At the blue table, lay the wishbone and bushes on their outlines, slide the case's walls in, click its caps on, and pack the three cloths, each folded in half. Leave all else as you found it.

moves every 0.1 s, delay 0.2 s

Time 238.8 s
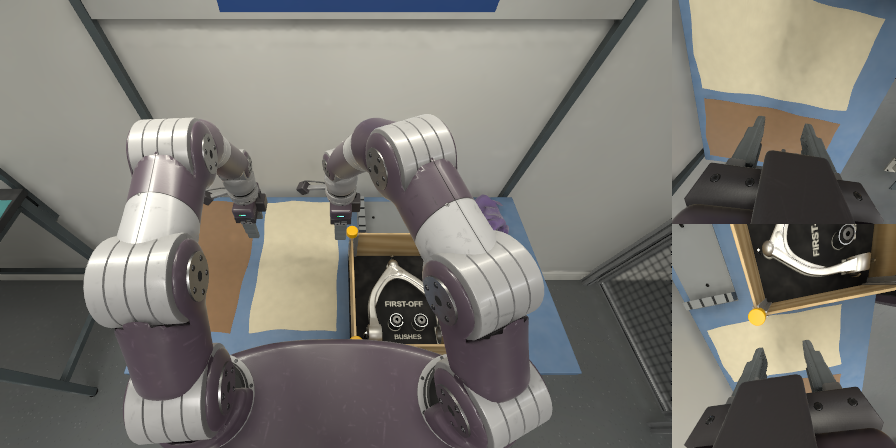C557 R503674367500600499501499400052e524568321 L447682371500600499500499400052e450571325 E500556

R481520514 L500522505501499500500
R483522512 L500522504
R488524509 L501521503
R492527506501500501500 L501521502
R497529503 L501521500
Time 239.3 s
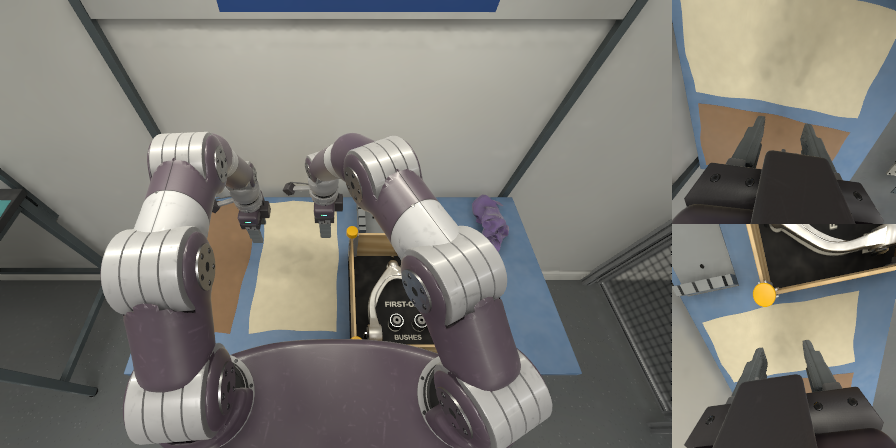C557 R493684374501600499501499400052e517581326 L447694373500600499501499400052e450581329 E500556

R500531501 L501520500
R502532499 L501520499
R503533498 L501520499
R503529499 L501517499
R502525499 L501515499
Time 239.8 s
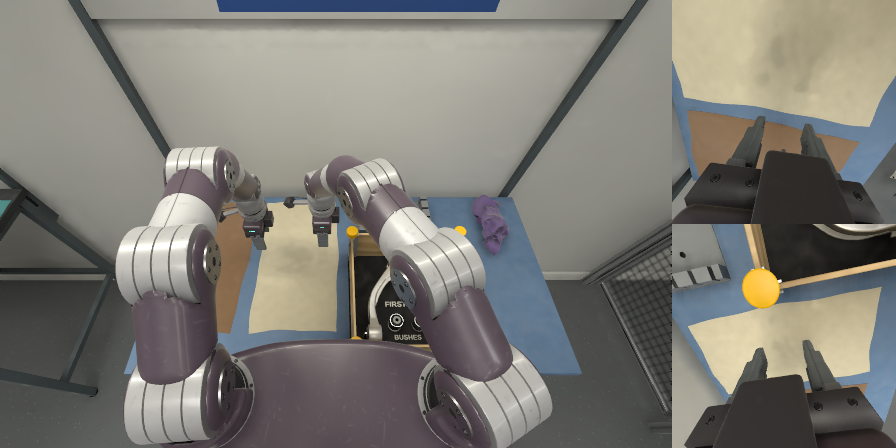C557 R491701375500600499501499400052e515595330 L447706374500600499501499400052e450591333 E500556

R502517499 L501510499
R502509498 L501506499
R501503499
hold
hold
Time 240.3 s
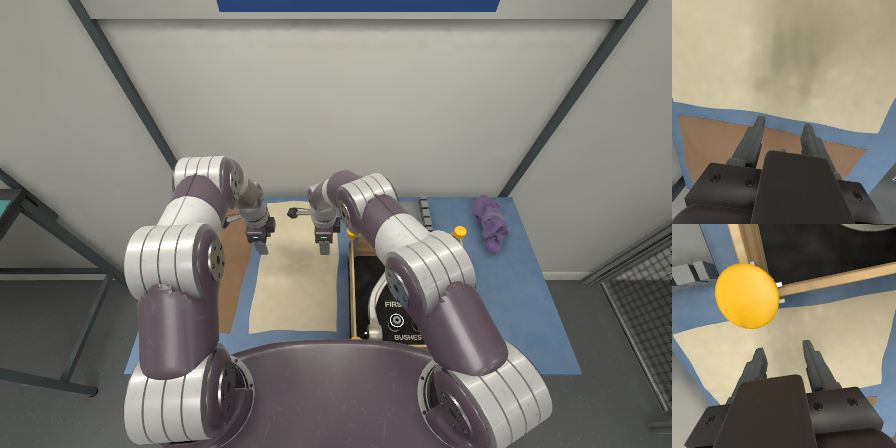C557 R492711375500600499501499400052e515605331 L447712374500600500501500400052e450597334 E500556

hold
R501502499 L500502499
R501505499 L500505499
R501510499 L501509499
R501514499 L501513499
R500516500501500500500 L501517498
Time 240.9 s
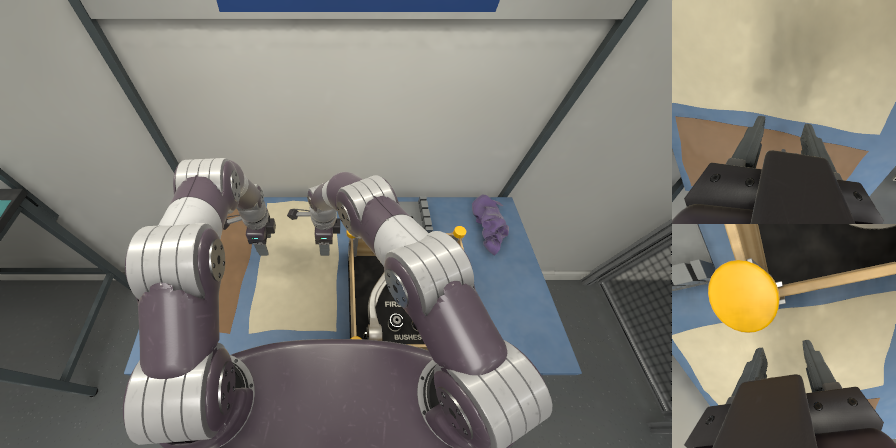C557 R492713375500600500501500400052e515607331 L446714374500600500501500400052e449598334 E500556

R500517500 L501518499
R500518499 L501518499501500500500
R501519499 L500518499
R501519499 L500518499
R501518500 L501518499
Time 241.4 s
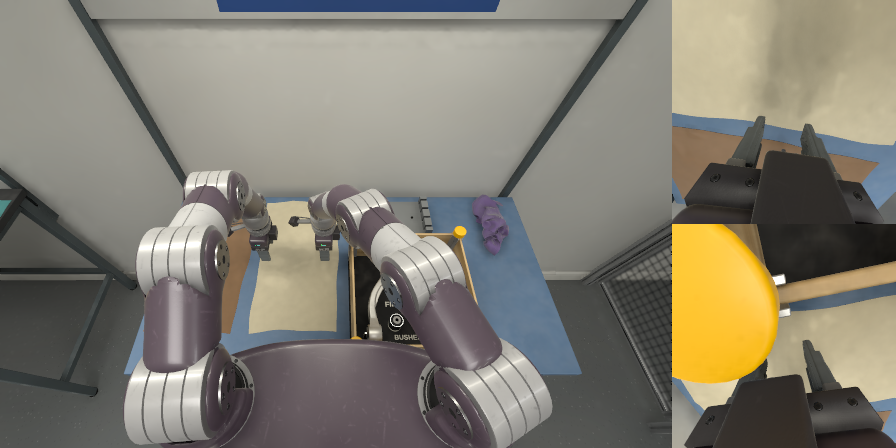C557 R492723375500600500501500400052e515615331 L447723374500600500501500400052e450606335 E500556

R501518499 L501518499
R500516500 L501516498
R500511499 L501511499
R501506499 L501506499
L501502499
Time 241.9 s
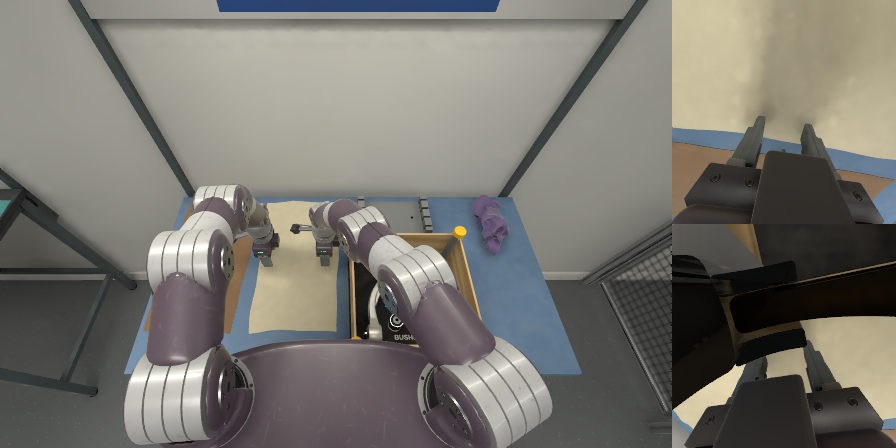C557 R492732376500600500501500400052e515627330 L447733374500600500501500400052e449616336 E500556

hold
hold
R500499499
hold
hold
R501500499 L500500499
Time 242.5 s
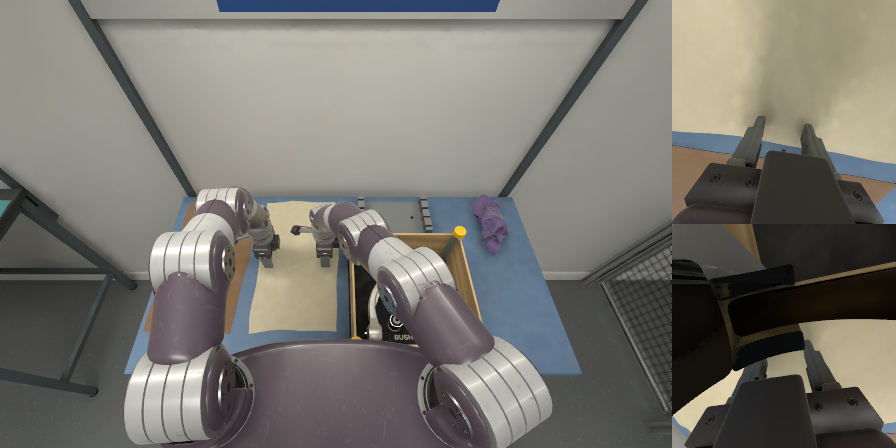C557 R492734376500600500501500400052e515629330 L447734374500600500501500400052e449618336 E500556

R501501499 L500501499
R501502499 L501502499
R501502499 L501501499
R501502499 L501501499
R501502499 L501502499
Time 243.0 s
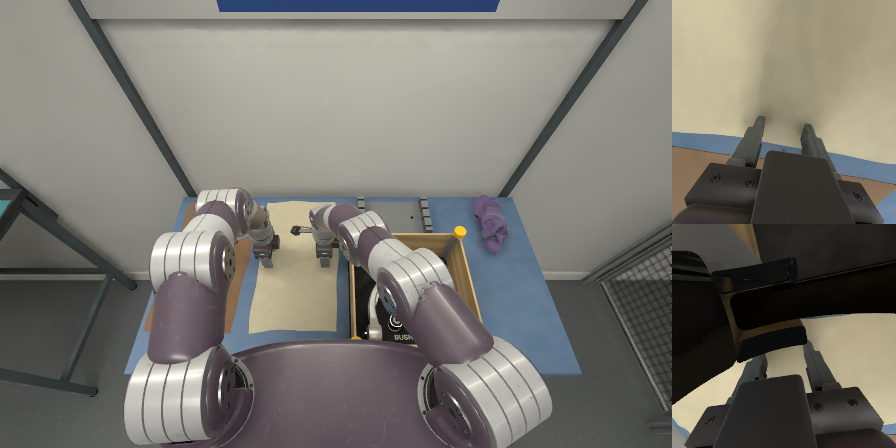C557 R492735376500600500501500400052e515630330 L447735374500600500501500400052e449619336 E500556

R501503498 L501502499
L500502499
L500502500
R501502498 L500503499
hold
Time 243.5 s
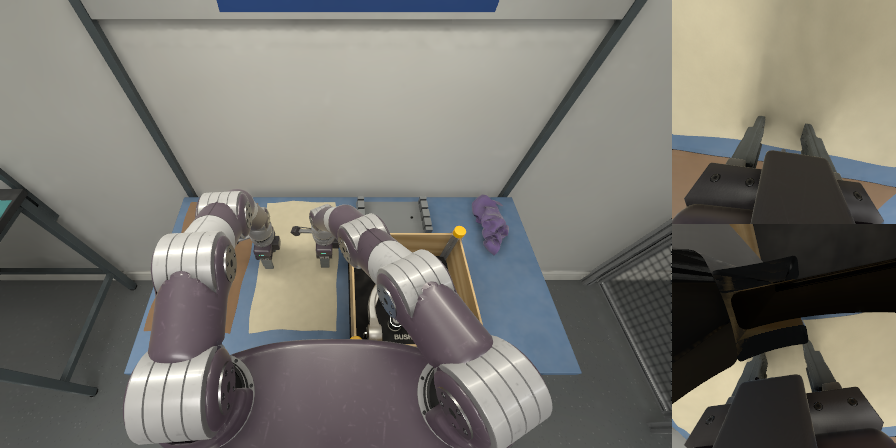C557 R491735377500600501501501400052e515632330 L447736374500600500501500400052e449621336 E500556

hold
L500502499
hold
R501502498500500500492 L500502499500500500492
L500501499
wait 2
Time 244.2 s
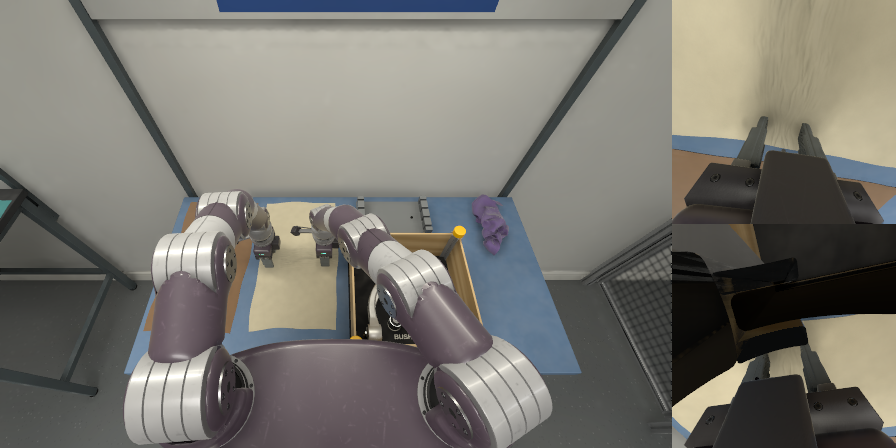C557 R491735377500600501501501400044e515632330 L446736375500600501501501400045e449621336 E500556

R501502498499500500494 L501502499500500500494
hold
L500501499
hold
R501502497500500500493 L501502499500500500493
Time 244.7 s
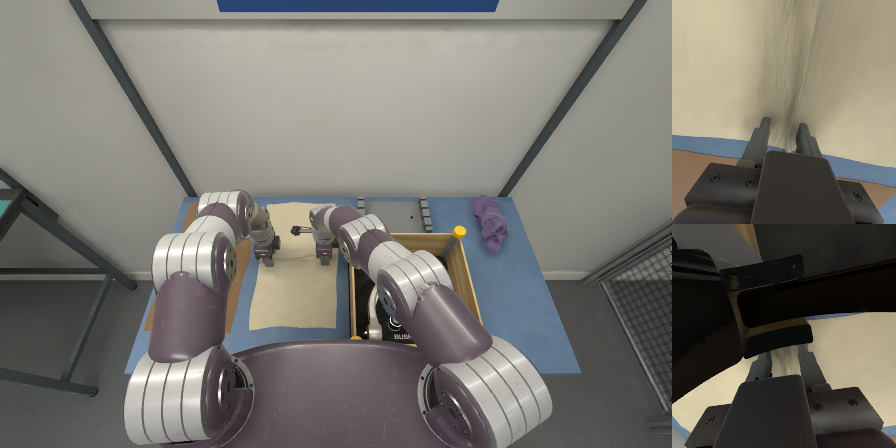C557 R491735377500600500501500400038e515632330 L447736375500600501501501400039e449621336 E500556

hold
hold
L500501498
R502502498499500500494 L500501498500501500494
hold
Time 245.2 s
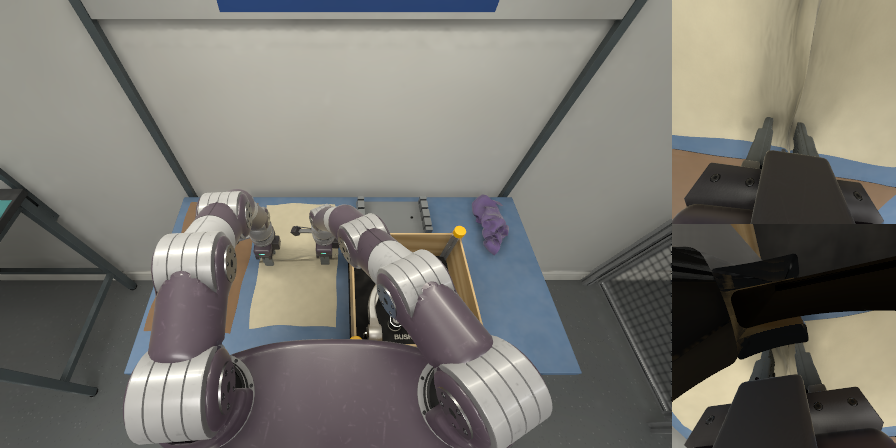C557 R491735377500600501501501400031e515632330 L447736375500600501501501400032e449621336 E500556

hold
L501502499
R502502497500500500493 L501502499500500500493
hold
hold
